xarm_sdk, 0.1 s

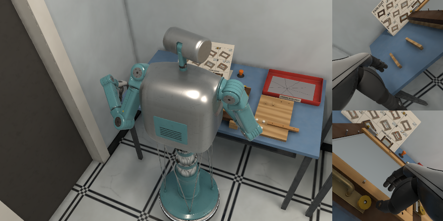R 343 -102 100, 1 5 -100, 100 0 1, 37, tips 15 21 124, 21 73 126, 4 73 125. L 151 490 195, 0 0 -100, -100 0 0, 96, tips 15 12 123, 21 -106 124, 4 -106 125. Base. Camera -910 -423 1401, 60 35 -72, 41 -91 -9
right.set_servo_cartesian([342.8, -102.0, 99.6, 179.7, -2.6, 89.8])
right.set_gripper_position(327)
right.move_thumb(15.0, 20.7, 124.4)
right.move_index(21.5, 72.6, 125.5)
right.move_middle(3.8, 72.7, 125.1)
left.set_servo_cartesian([150.8, 490.1, 195.5, -180.0, 0.0, -90.0])
left.set_gripper_position(850)
left.move_thumb(15.2, 12.0, 123.1)
left.move_index(21.2, -105.7, 124.2)
left.move_middle(4.1, -106.2, 125.3)
base.move(0.0, 0.0, 0.0)

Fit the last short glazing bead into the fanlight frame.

right.set_servo_cartesian([344.1, -111.7, 134.5, 179.7, -2.3, 89.8])
right.move_thumb(15.0, 20.8, 124.4)
right.move_index(21.4, 72.5, 125.5)
right.move_middle(3.8, 72.8, 125.1)
